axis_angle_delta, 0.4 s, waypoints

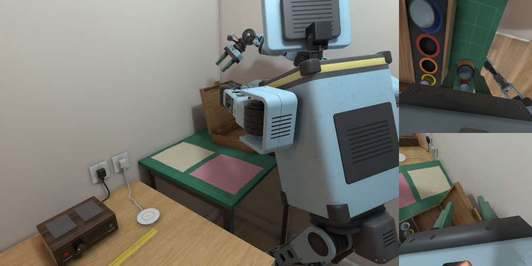R 653 85 1281, 32 67 -67, 86 9 51, 56. L 397 -129 960, 1 0 -100, -89 -45 0, 36. Base. Camera -519 671 1411, 87 -32 -37, -37 -93 -6

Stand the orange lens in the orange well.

right position: 0.0 0.0 0.0
left position: 5.7 6.1 0.8; rotation: -0.36 0.61 -0.71 0.1; gripper: 2.7
base: -0.1 0.0 0.0
